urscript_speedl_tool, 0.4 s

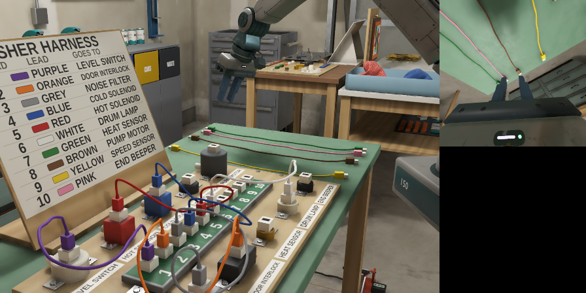R 18 271 1328, -33 93 16, -78 -17 -60, 26. Base. Camera 417, 0 30 95, 100 0 0

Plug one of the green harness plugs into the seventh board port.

speedl(in_tool([-0.144, -0.104, 0.158, -0.01, -0.41, -0.54]), a=5)
rq_move(195)
set_base([0.000, 0.000, 0.000])
